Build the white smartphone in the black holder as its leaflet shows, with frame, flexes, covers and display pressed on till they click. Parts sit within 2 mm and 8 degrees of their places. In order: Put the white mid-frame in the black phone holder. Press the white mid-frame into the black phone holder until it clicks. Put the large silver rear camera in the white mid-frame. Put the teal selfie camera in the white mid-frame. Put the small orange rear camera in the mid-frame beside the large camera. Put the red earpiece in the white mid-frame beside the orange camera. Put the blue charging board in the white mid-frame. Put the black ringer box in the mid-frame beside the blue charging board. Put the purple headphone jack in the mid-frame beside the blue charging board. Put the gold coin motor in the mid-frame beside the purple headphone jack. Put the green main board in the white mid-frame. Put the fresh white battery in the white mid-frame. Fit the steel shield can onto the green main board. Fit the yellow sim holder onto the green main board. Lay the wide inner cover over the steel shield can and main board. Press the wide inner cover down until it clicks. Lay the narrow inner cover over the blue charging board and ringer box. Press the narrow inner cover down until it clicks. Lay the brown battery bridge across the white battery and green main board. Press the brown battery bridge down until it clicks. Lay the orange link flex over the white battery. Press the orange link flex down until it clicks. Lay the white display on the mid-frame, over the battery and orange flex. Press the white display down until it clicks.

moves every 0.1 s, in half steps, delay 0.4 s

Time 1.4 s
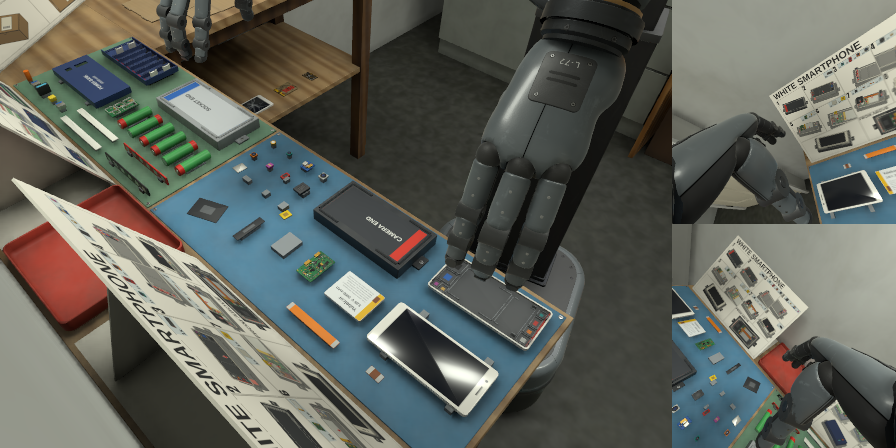C547 R460584417499600500451500413096t517487622i529606624m506607625r482607621e487474500 L533577327499600500549500587096t517513622i529394624m506393625r482393621e636522348

hold
R500504500e500504500 L500504500
R500514500e500514500 L500514500e500514500
R500530500e500530500 L500528500e500528500
R500542500e500548507 L500542500e500540500
R499552497e500570521 L501552498e501546503
R501548498e500564516 L500548500e501544503
R502542497e500548504 L500540500e500540500
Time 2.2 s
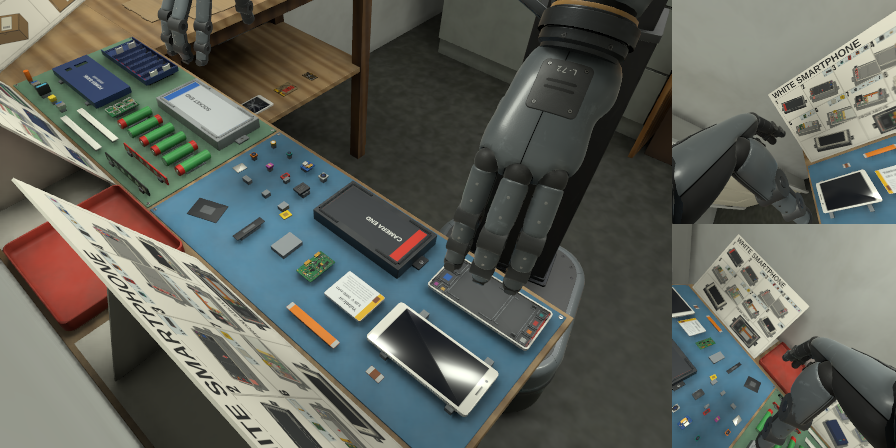C547 R460586417500600500451500413096t517487622i529606624m506607625r482607621e487475500 L533579327499600500549500587096t517513622i529394624m506393625r482393621e636523348

R501544503e499544502 L500540500e500540500
R501538498e500540500 L502540501e500538500
R500536500e500536500 L500538500e500538500
R500536500e500536500 L500536500e500538500
